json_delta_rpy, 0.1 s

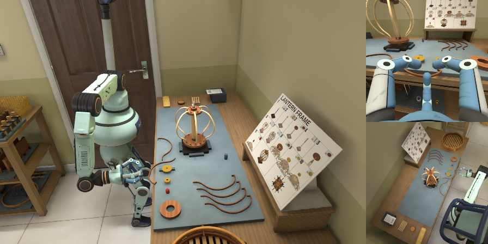R 144 -468 77, 99 15 0, 13 -85 -51, 25, tips 0 -21 132, 18 10 132, -18 10 132. Base. Camera 305 -1334 851, 4 85 -52, 100 -8 -5

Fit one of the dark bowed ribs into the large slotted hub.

{"arm": {"position": {"x": 0.0, "y": 0.4, "z": -4.4}}}
